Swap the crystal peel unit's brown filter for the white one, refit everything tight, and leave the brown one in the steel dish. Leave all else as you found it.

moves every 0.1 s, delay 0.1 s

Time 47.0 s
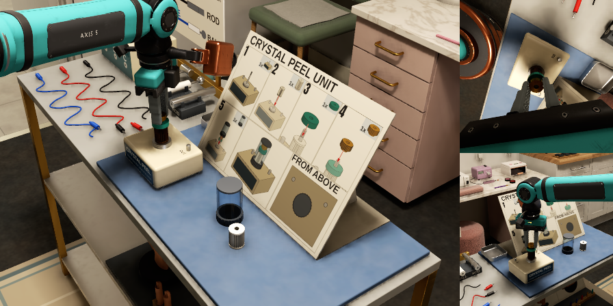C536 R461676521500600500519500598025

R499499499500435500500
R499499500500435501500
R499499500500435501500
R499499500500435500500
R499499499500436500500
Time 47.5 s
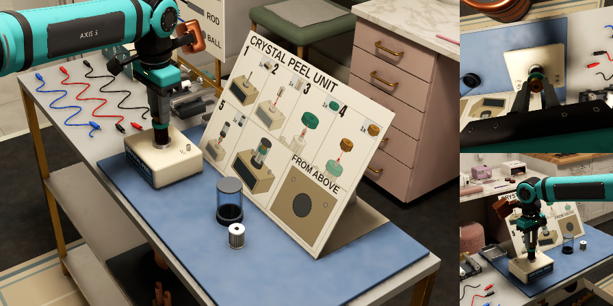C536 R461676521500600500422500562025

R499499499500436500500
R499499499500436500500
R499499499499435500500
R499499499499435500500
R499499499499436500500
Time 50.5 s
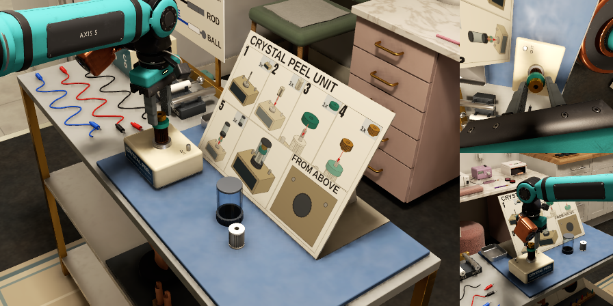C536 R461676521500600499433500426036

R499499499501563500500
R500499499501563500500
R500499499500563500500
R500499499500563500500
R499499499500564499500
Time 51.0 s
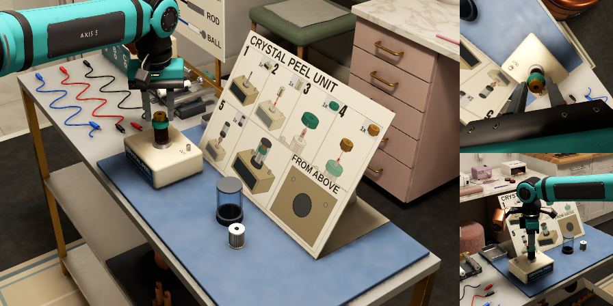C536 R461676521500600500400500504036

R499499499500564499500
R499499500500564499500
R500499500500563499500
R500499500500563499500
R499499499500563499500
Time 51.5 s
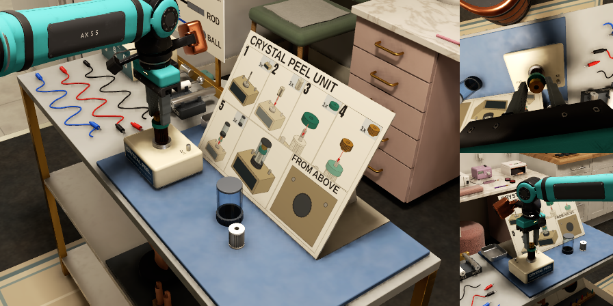C536 R461676521500600500447500585036

R499499499500563499500
R499499499500563500500
R500499499500563500500
R500498499500560500500
R500498499500542499500
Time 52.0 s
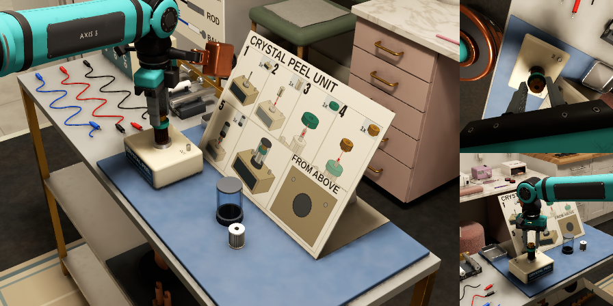C536 R461676521500600500548500588036

R499499500500521500464
R499499500500503500500
R500499500499492500500
R499499499500473500500
R499499499500455500500
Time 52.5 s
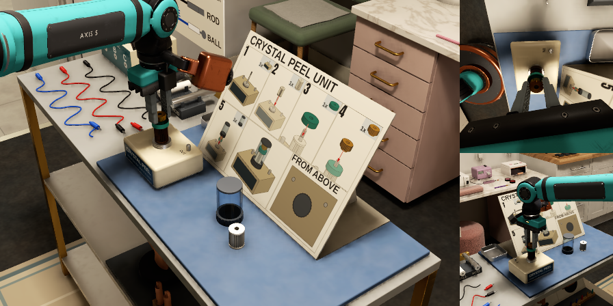C536 R461676521500600500566500575025

R499499499500442500500
R499499499500437500500
R499499499500436500500
R499499499500436500500
R499499499500437500500
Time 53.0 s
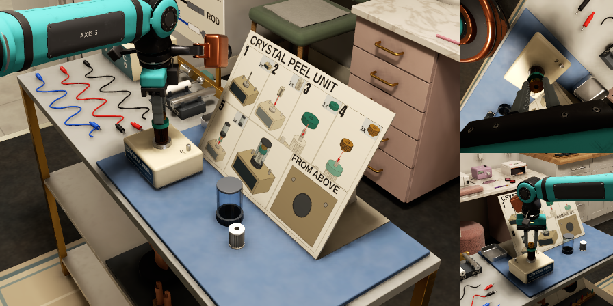C536 R461676521500600500484500599025

R499499499500437500500
R499499499500437500500
R499499499500437500500
R499499499500437500500
R499499499499436500500
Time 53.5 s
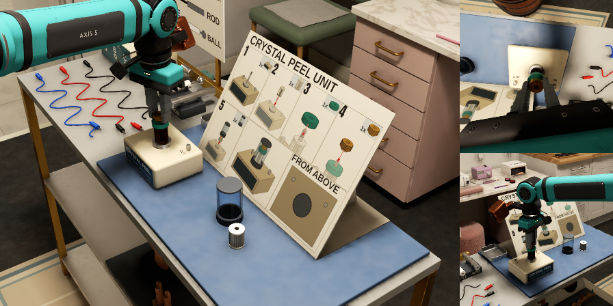C536 R461676521501600500410500543025

R499499499499436500500
R499499499499436500500
R499499499500437501500
R499499499500437501500
R499499499499437500500
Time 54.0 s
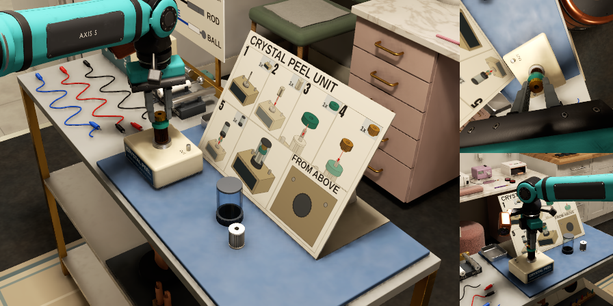C536 R461675521501600500409501458025

R499499499499437500500
R499499499499436500500
R499499499499436500500
R499499499499436500500
R499499499499437500500
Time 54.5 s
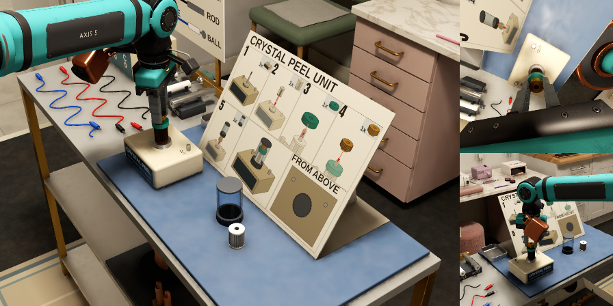C536 R461675521500600501494501400025

R499499499499437500500
R499499499499440500500
R499499499499458500500
hold
hold
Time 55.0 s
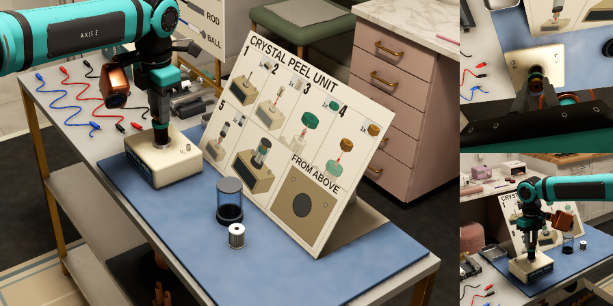C536 R461675521500600501567501426025

hold
hold
R499499499500503500511
R499499499500509500500
R499499499500527499500
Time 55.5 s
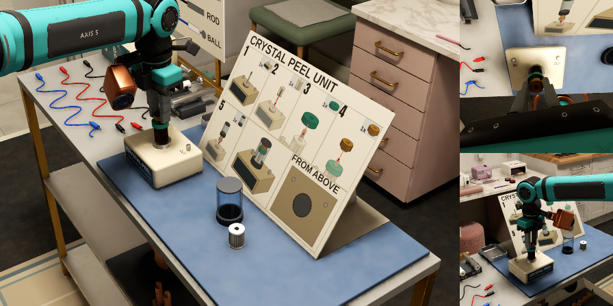C536 R461675521500600500570500428036

R500499499500545500500
R500499499500558500500
R500499499500562500500
R499499499500563500500
R499499499500564500500
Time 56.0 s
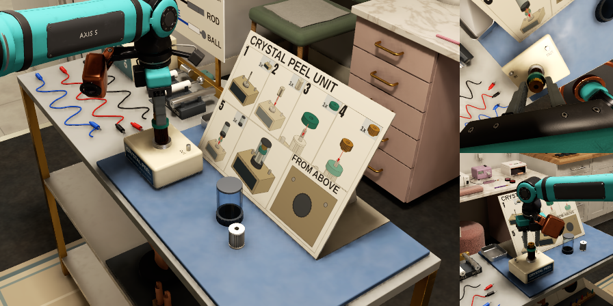C536 R461675521500600500514500401036

R499499499501564500500
R500499499501564500500
R500499499501563500500
R500498499501563500500
R499499500501563500500
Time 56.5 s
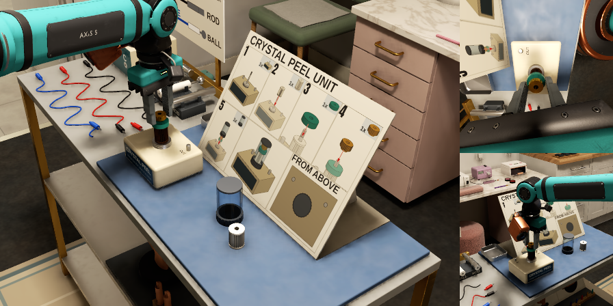C536 R461676521500600500420500440036

R499499499501563500500
R499499499500564500500
R500499499500564500500
R499499500500563499500
R499499499500563499500
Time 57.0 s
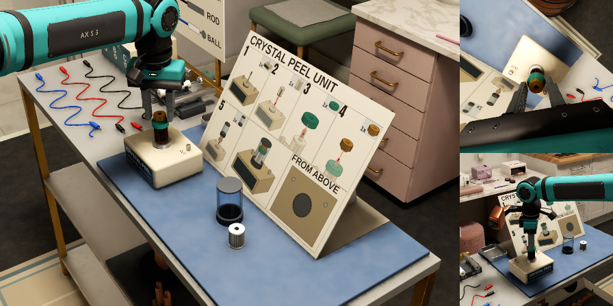C536 R461676521499600500406500533036

R499498499500563499500
R500498499500564499500
R500499499500563499500
R499499499500563499500
R499499499500563499500
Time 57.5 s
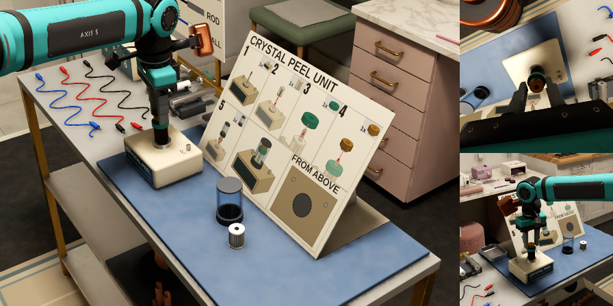C536 R461675521500600500464500593036

R499499500500564500500
R500499500500564500500
R500499500500560500500
R500499499500542500500
R499499499500520500464
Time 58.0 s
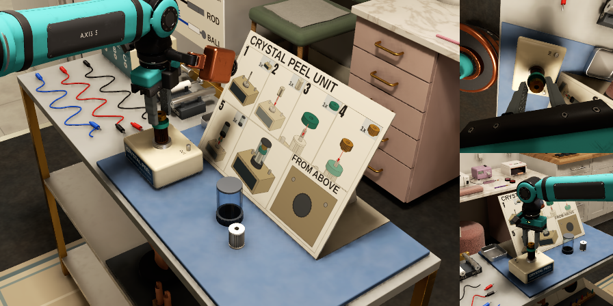C536 R461675521500600500563500578036

R499499499500503500500
R499499499499492500500
R499499499499473500500
R499498499500454500500
R499498499500441500500
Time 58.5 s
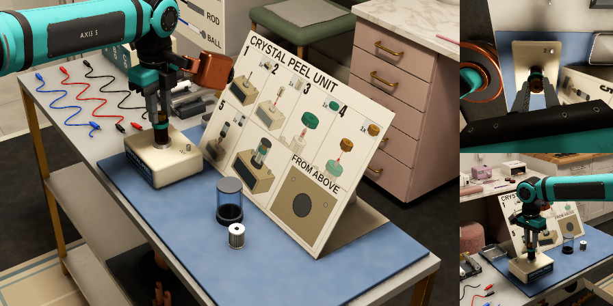C536 R461676521500600500556500583025

R499498499500437500500
R499498499500437500500
R499499499500437500500
R499498499500437500500
R499498499500437500500
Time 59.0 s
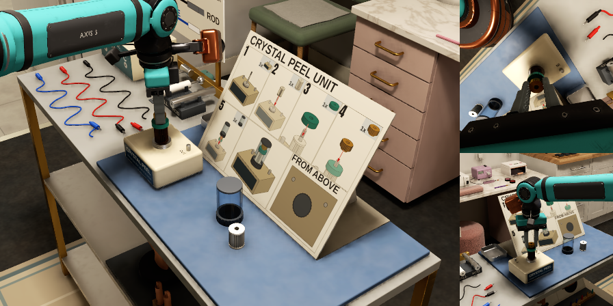C536 R461675521500600500465500594025

R499498499500437500500
R499498499500436500500
R499498499500436500500
R499498499500436501500
R499498499499437500500
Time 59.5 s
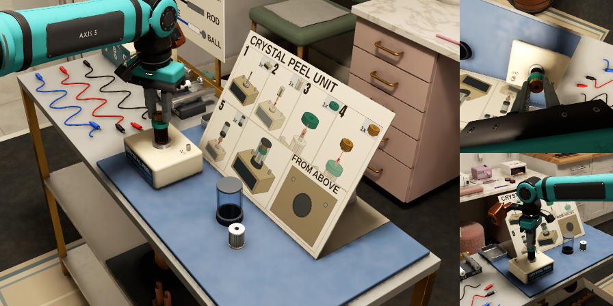C536 R461675521501600500403501524025

R499498499499437500500
R499498499499437500500
R499499499499437501500
R499499499499437501500
R499498499499436500500
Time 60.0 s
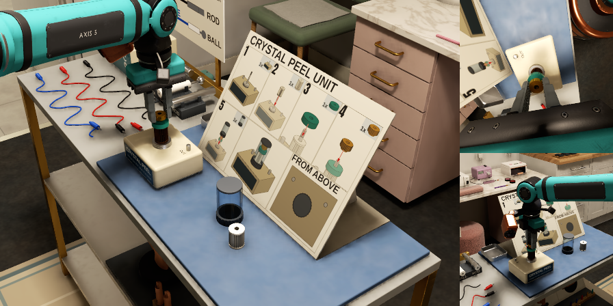C536 R461675521501600500425501434025

R499498499499436500500
R499498499499436500500
R499498499499437500500
R499498499499437500500
R499498499499437500500
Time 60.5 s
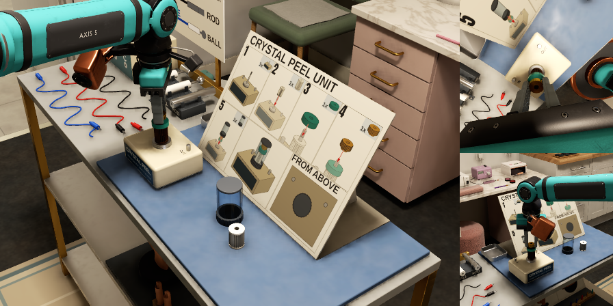C536 R461675521500600501513501401025

R499499499499440500500
R499499499499458500500
hold
hold
hold
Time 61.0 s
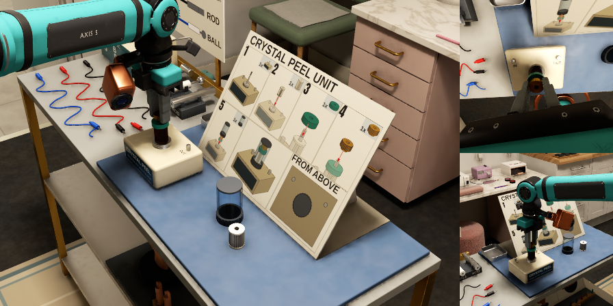C536 R461675521500600500571500429025

hold
R499499499500503500511
R499499499500509500500
R499499499500527500500
R500499499499545500500
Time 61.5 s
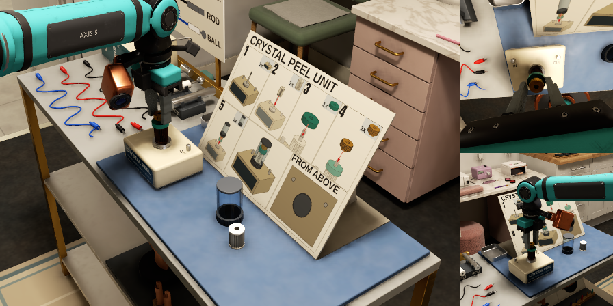C536 R461675521500600500562500422036

R500499499500558500500
R500499499500563500500
R499499499500564500500
R499498499500564500500
R499499499501563500500
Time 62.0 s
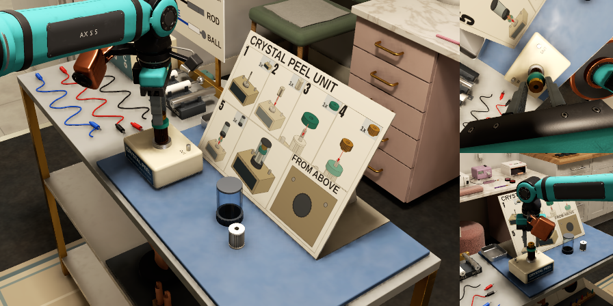C536 R461675521500600499484499401036

R499499499501563500500
R500499499501563500500
R500499500501564500500
R500499499501564500500
R499499499500564500500
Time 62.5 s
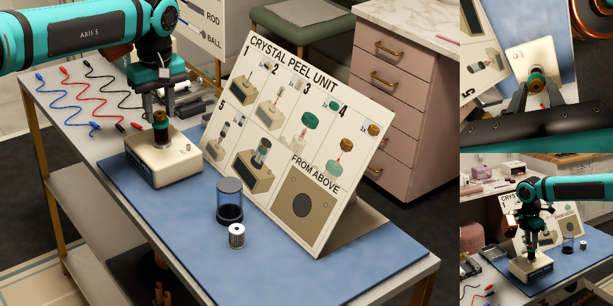C536 R461675521500600500406500466036

R499498499500563500500
R499498499500563499500
R499499499500563499500
R499499499500563499500
R500499500501564499500
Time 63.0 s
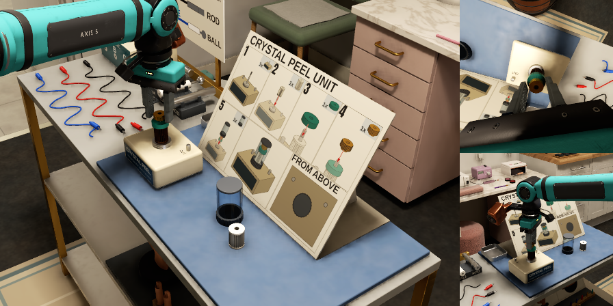C536 R461675521500600500419500558036

R500499500500564499500
R500499499500564499500
R499499499500563500500
R499499499500563500500
R499498499500563500500
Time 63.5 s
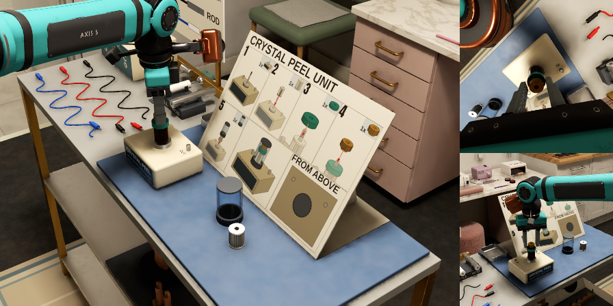C536 R461675521500600500503500600036

R500499499500563499500
R500499499500564499500
R499499499499564500500
R499499500500564500500
R500499500500563500500
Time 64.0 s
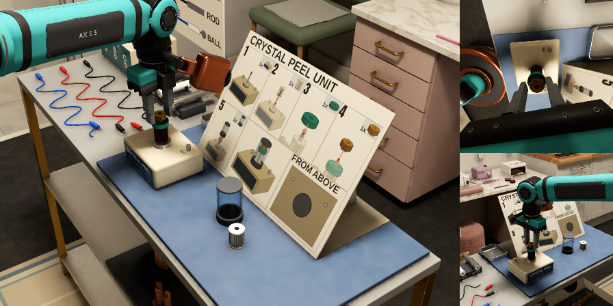C536 R461675521500600500584500554036

R500499499500560500500
R500498499500542500500
R499498499499521501464
R499499500499503501500
R499499500500491500500
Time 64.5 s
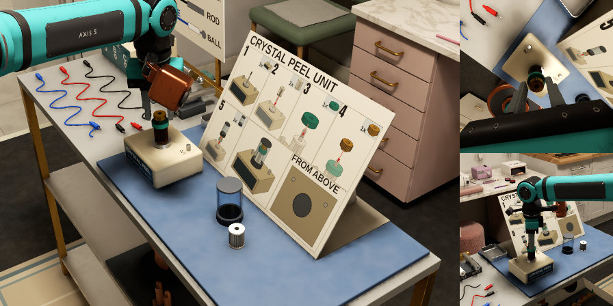C536 R461675521500600500600500500027

R499499499500472500500
R499499499500453500500
R499499499500439500500
R499499499500434500500
R499499499500434500500
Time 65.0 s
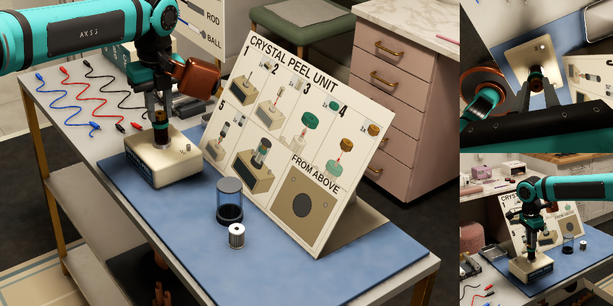C536 R461675521500600500578500563025

R499499499500434500500
R499499499500434500500
R499499499500433500500
R499499499500433500500
R499499499500433500500
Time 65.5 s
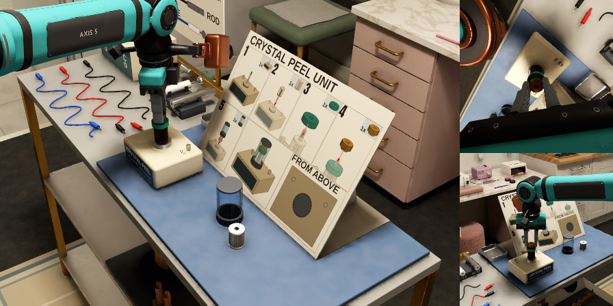C536 R461675521501600500488500599025

R499499499500434500500
R499499499500434501500
R499499499500434501500
R499499499499434500500
R499499499500434500500
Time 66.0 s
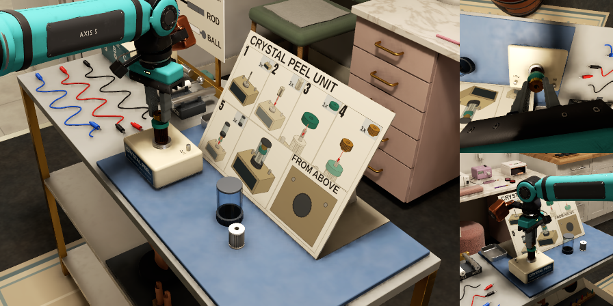C536 R461675521500600500414500551025

R499499499499434500500
R499499499499434500500
R499499499499434500500
R499499499500434501500
R499499499499434501500
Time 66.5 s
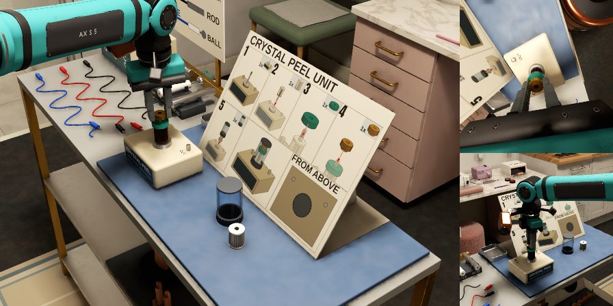C536 R461675521501600500411501455025

R499499499499434500500
R499498499499434500500
R499498499499434500500
R499497499499434500500
R499497499499434500500
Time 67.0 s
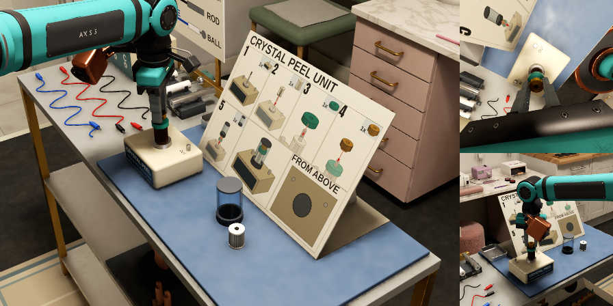C536 R461675521500600500501500400025

R500497499499437500500
R500498499499456500500
R500498499500478500500
hold
hold
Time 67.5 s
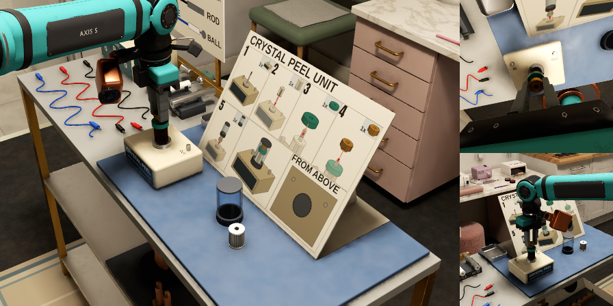C536 R461674521500600500556500417025

R499499499
R499498499
R499490499
R501482497
R507479488500502500500
R514484476500506500500
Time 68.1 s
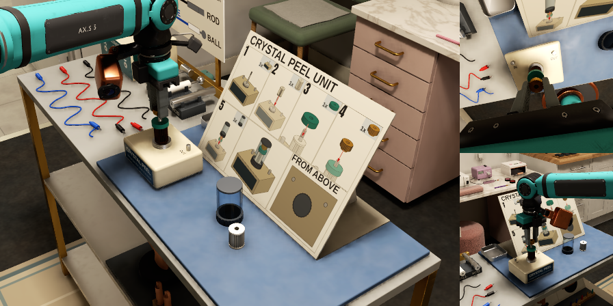C536 R461671520500600500556500417025

R522501461500510500500
R526518453500513500500
R527536452500515499500
R524547457499516499500
R519556466499517499500
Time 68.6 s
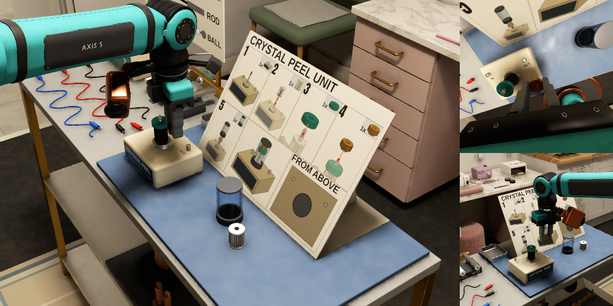C536 R472678502500600501539501408025

R514560475499516500500
R508557484500513500500
R504549491500510500500
R501536496
R500524498500503500500
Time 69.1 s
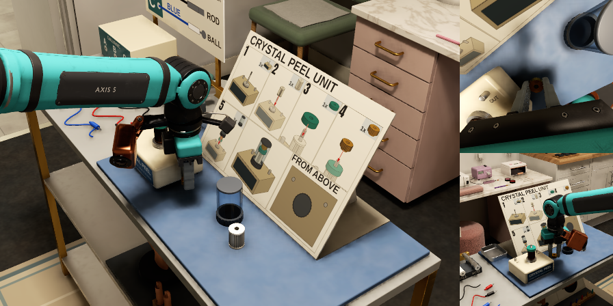C536 R476700495500600500522500403025

R499513499
hold
hold
hold
R499500500500500500511
hold
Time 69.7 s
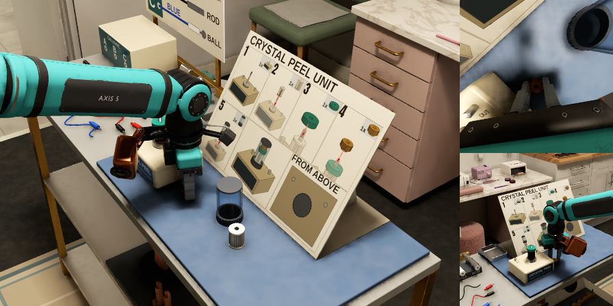C536 R476705495500600500521500402025

hold
hold
R500493499500504500500
R500484499500511500500
R499469501500521500500
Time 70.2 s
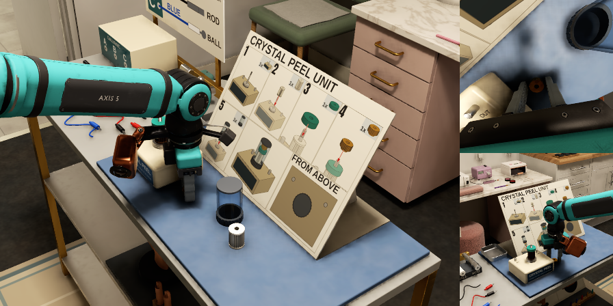C536 R476704495500600500516500401036

R497453503500531500500
R494440509500538499500
R490433515500542499500
R485434524500539500521
R481437531500532500500
